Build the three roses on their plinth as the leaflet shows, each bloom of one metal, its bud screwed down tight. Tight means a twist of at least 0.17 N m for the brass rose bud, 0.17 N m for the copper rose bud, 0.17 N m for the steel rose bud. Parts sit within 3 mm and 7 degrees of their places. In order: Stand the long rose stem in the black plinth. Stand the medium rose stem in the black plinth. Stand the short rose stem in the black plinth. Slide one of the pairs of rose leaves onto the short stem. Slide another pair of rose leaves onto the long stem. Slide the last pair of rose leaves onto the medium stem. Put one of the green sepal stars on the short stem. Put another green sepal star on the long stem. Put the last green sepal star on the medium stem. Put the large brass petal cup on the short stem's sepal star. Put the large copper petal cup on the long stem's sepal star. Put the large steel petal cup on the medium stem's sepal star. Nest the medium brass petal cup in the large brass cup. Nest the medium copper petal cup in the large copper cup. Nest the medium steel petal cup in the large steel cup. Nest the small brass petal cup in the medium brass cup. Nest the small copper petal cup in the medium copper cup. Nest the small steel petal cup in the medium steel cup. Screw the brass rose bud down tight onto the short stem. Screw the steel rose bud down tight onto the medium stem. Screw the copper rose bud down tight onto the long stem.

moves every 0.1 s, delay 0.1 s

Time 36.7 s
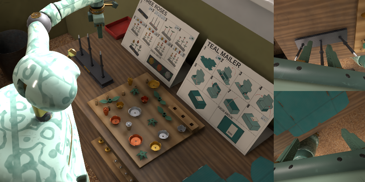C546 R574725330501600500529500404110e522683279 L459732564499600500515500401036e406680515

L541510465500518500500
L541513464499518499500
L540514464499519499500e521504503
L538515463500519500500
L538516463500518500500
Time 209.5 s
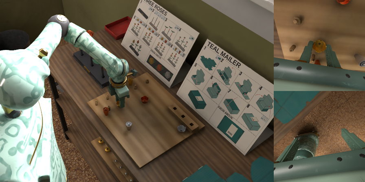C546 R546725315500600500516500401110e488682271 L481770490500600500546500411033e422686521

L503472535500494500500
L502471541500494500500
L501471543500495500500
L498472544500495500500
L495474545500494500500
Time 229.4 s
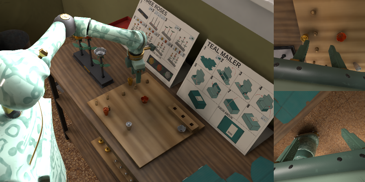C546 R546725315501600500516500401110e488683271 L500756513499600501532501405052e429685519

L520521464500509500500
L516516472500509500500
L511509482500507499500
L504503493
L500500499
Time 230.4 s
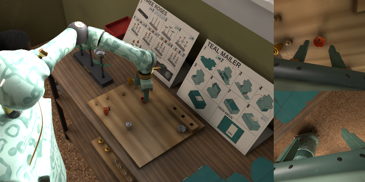C546 R546725315501600500516500401110e488683271 L509768498500600500517500402052e442690515

L499513500
L499507500
hold
hold
hold
L499499500500500500460
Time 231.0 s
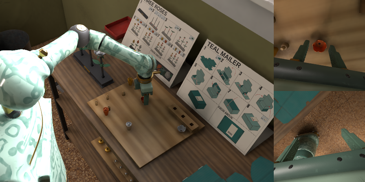C546 R546725315500600500516500401110e488683271 L509773498500600500518500402052e443693514

L499499500500500500460
L500499500500500500465
hold
L499495500
L498487500
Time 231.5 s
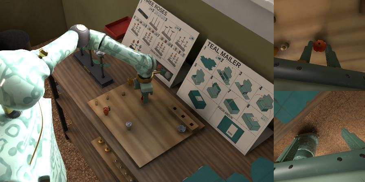C546 R546725315500600500516500401110e488683271 L509773498500600500518500402033e443693514

L494477505500499500500
L488470512500498500500
L482464518500498500500
L476461522500498501500
L473460524500497501500
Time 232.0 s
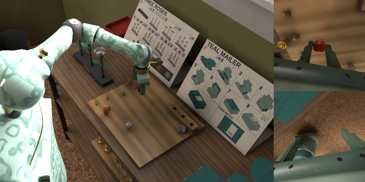C546 R546725315500600500516500401110e488683271 L504760503501600500520500402033e435688517

L472461525500497501500
L471462527500498501500
L470464528500498501500
L470465530500497501500
L469466530
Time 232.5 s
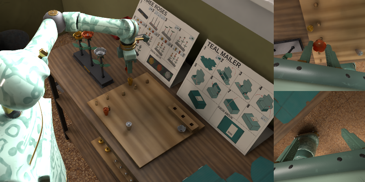C546 R546725315500600500516500401110e488683271 L489740517500600500525500403033e417681522

L468468530500498501500
L467470531500498501500
L466472532500497500500
L465475533
L463478534500498501500
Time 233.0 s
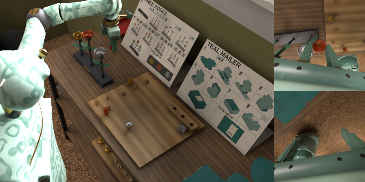C546 R546725315500600500516500401110e488683271 L473723533501600500529500404033e402680521

L463481536500497501500
L463486536
L462492536500498501500e485504497
L465498533501497501500e487506498
L472504526501497500500
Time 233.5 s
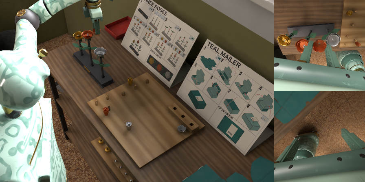C546 R546725315501600500516500401110e488683271 L453714552500600500533500405033e392680520

L483506516
L492504507
hold
hold
hold
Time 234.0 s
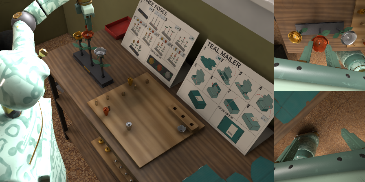C546 R546725315500600500516500401110e488683271 L445716560500600500535500406033e389682519

L497502497499500500500
L495504495
L494505495499500499500
L495505497499500499500
L498505498
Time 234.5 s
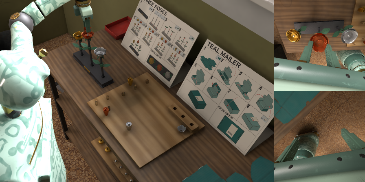C546 R546725315500600500516500401110e488683271 L443718558501600499535499406033e387682518

L499505499
L499505500
L500505500
L500507500
L500508500
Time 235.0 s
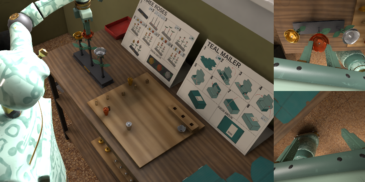C546 R546725315501600500516500401110e488683271 L443721558501600499535499406033e385683518

hold
hold
hold
L499500500500500500519
hold
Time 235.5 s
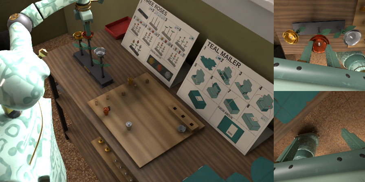C546 R546725315500600500516500401110e488683271 L443723558501600499535499406034e385683518

hold
hold
L501495499
L502487498500499500500
L508482492
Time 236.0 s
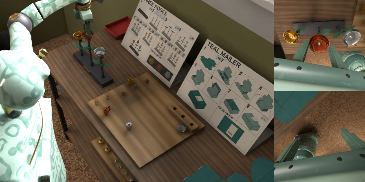C546 R546725315500600500516500401110e488683271 L443721558501600499535499406052e385683518

L517481482500498500500
L528484472500497500500
L535490466500497500500
L538496463500497500500
L538501462500497500500
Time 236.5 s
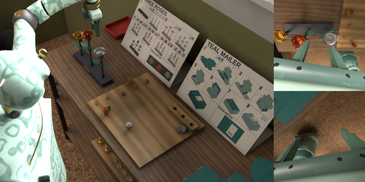C546 R546725315500600500516500401110e488683271 L456714545501600499540499408052e391680519

L538505462499497500500
L538508462499497500500
L538512462500497500500
L538514463500497500500
L538515464500497499500e533499501
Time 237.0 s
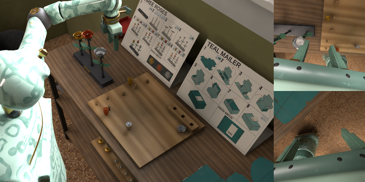C546 R546725315501600500516500401110e488683272 L477718524500600500545500411052e405679522

L537517464500497499500e535498499
L536518464500497499500e536499497
L536520465499497499500
L536520465499497499500
L535521465500497500500
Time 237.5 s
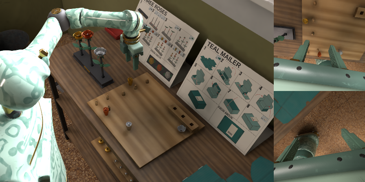C546 R546725315500600500516500401110e488683271 L497729505500600499550499414052e424679521

L535523466500497500500
L535523466500497499500
L535524466500497499500
L534525467500497499500
L534525467500497499500
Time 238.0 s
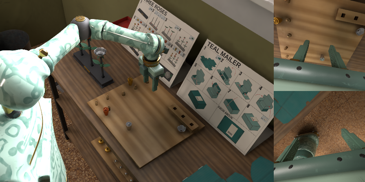C546 R546725315501600500516500401110e488683271 L516741486499600499555500417052e447683513

L534525467500497499500
L535526467501497499500
L534526468501497499500
L534526467500497499500
L534526467500497499500
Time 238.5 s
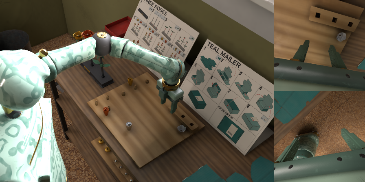C546 R546725315501600500516500401110e488683271 L534756468499600499560500420052e467690497

L530522472
L524517478501498499500
L516510486500497498500
L507504495
hold
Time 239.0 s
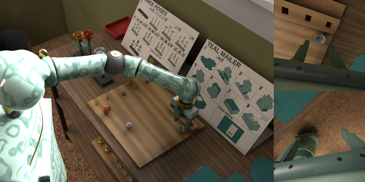C546 R546725315500600500516500401110e488683271 L547765455499600499564500423052e479697477

hold
hold
hold
L500510501501500500500
L500519502501499500500
L500519501
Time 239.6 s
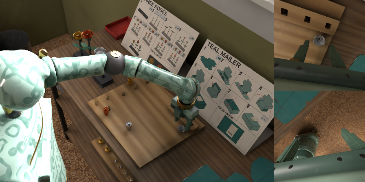C546 R546725315501600500516500401110e488683271 L547767456500600500564500423052e479698476

L500513500
L500507500
hold
hold
hold
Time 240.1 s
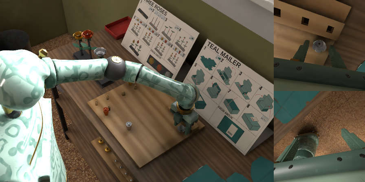C546 R546725315500600500516500401110e488683271 L547773456500600500564500424052e479701474

L499499500500500500460
L499499500500500500460
L499499500500500500460
L500500500500500500490
L499495501500500500490
L498487501500499500490
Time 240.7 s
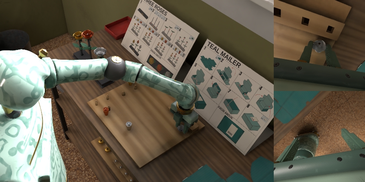C546 R546725315500600500516500401110e488683271 L547773456500600500564500424033e479701474

L494478506500498500500
L485472514500498500500
L477469522500497500500e481480539
L471467527500497500500e477478541
L468467529499497501500
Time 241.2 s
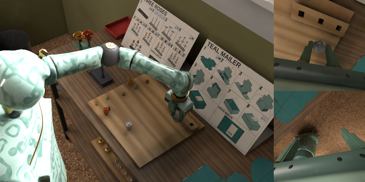C546 R546725315500600500516500401110e488683271 L540760463501600501567500426033e474694486

L466468531499497501500
L465470532500496501500
L465471532500496501500
L465472533500497502500
L464474534500497502500
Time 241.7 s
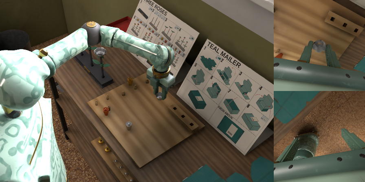C546 R546725315500600500516500401110e488683271 L522744480501600500572499430033e457685506

L463476534500497501500
L463477535500497501500
L463478535500496501500
L462480535500496501500
L461481536500497501500
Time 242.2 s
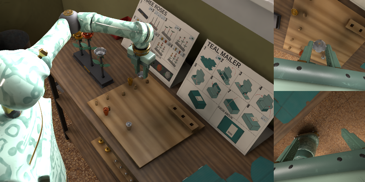C546 R546725315500600500516500401110e488683271 L503731498501600501576500435033e436679517

L461483536499497501500
L461485536499497500500
L461487537500497500500
L460490537500497501500
L459493538500496501500
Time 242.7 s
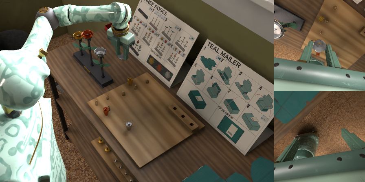C546 R546725315500600500516500401110e488683271 L482723517501600500579499439033e413679522

L459497538500496501500
L459501538500497501500
L465504533501497500500
L473507525501497500500
L483506516500497501500
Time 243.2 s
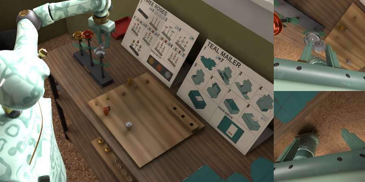C546 R546725315501600500516500401110e488683271 L462723536500600500583500444033e394680520

L492503507
hold
hold
hold
L499502497501500499500
L498504493
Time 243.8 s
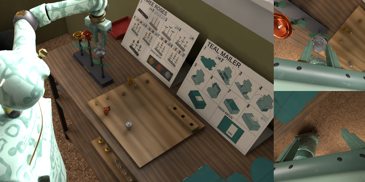C546 R546725315501600500516500401110e488683271 L459725539499600500584500446033e391681519

L497505493500501499500
L497506495e495505500
L498506498
L500505499
L500505500
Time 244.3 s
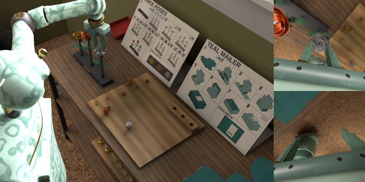C546 R546725315501600500516500401110e488683272 L458728536501600500584499445033e388682519

L500505500501500500500
L499506500
L499507500
L499505500
hold
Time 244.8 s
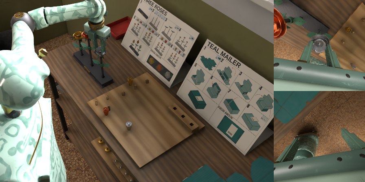C546 R546725315500600500516500401110e488683272 L458731536501600501584500445033e388682519

hold
L500500500
L500500500500500500510
L500500500500500500509
hold
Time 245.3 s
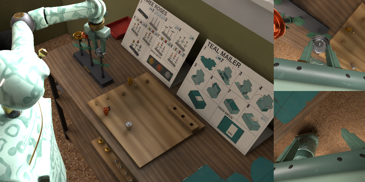C546 R546725315500600500516500401110e488683272 L458732536501600501584500445043e388682519

hold
L500495500500502500500
L501488499500504500500
L508484497500508500500
L519486493500513500500
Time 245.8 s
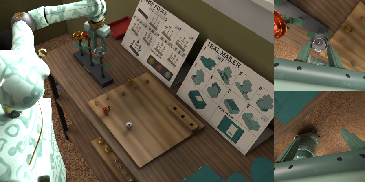C546 R546725315501600500516500401110e488683272 L459729536501600501581500442042e388682519

L530491490500517500500
L536497489500518500500
L536505489500518500500
L533515489500518500500
L529524490500518500500
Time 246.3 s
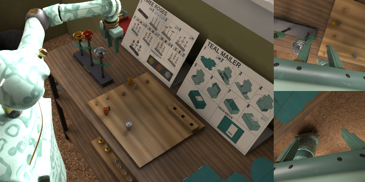C546 R546725315501600500516500401110e488683272 L476727531501600500559500419042e402680521

L525530492500518500500
L520533494500517499500
L516536495500517499500
L513537495501518499500
L512538496501518499500
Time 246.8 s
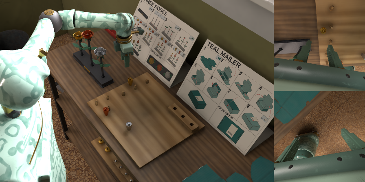C546 R546725315501600500516500401110e488683272 L488745527500600500530500404042e415681522

L509536497500518500500e514505498
L506531498500518500500
L503521499500514499500
L500510500
hold
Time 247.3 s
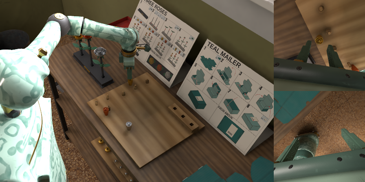C546 R546725315500600500516500401110e488682272 L491761526500600499500499400042e422685521

L499499500501500500500
hold
hold
hold
L500508500
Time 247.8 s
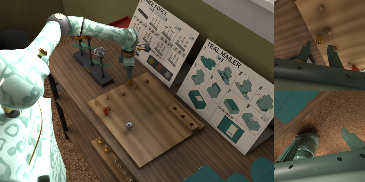C546 R546725315500600500516500401110e488682272 L491760526500600500500500400042e422685521

L501516500
L501520500
L500518500
L500514500
L500510499
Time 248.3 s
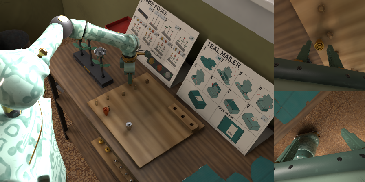C546 R546725315500600500516500401110e488682272 L492769526500600500500500400042e425687520

L500505500
hold
hold
hold
L499499499500500500460
L499500499500500500460
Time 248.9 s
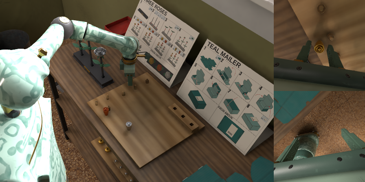C546 R546725315500600500516500401110e488682272 L492771526500600500500500400042e425688520

L500500500500500500469
hold
L500495501500499500500
L499487502500496500500
L498480507500491500500
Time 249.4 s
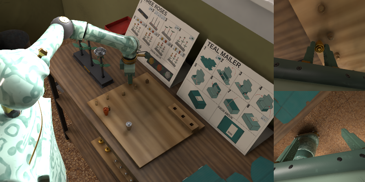C546 R546725315500600500516500401110e488682272 L492770526500600500501500400023e425688520

L497476515500486500500
L495475521500482500500
L493476523499481500500
L491477524500482500500
L489477524500482500500
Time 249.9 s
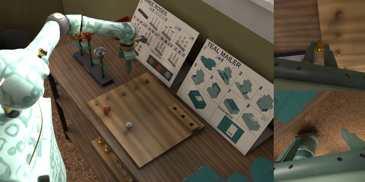C546 R546725315500600500516500401110e488682272 L490757536500600500530499405023e421685521

L488478524500481500500
L486479524500481500500
L485480523500482500500
L483480522500482500500
L481481522500482500500
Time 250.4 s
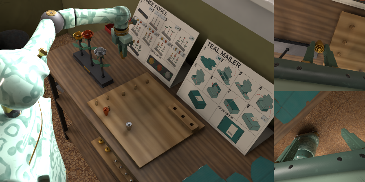C546 R546725315500600500516500401110e488682272 L482746548501600500561499421023e416682522

L480482522500482500500
L479483522500481501500
L478484521500481501500
L477485520500482500500
L475486519501482500500
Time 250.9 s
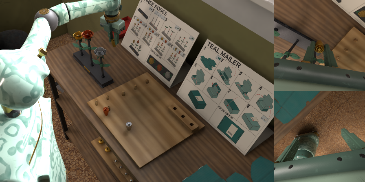C546 R546725315500600500516500401110e488682272 L472737560500600500584500446023e411680522

L473487519501481500500
L473488518500481500500
L472489517500482500500
L471491516500482500500
L470492515500481500500
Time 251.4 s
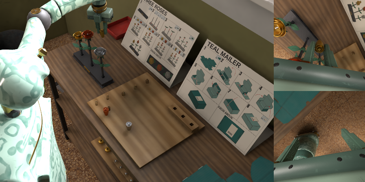C546 R546725315500600500516500401110e488682272 L457731570501600500598499479023e404680522

L470494513500482501500
L469496512500482501500e488503498
L467497512500481500500e485504498
Re500500500 L467499511500481500500e485505497
L467502509500482500500
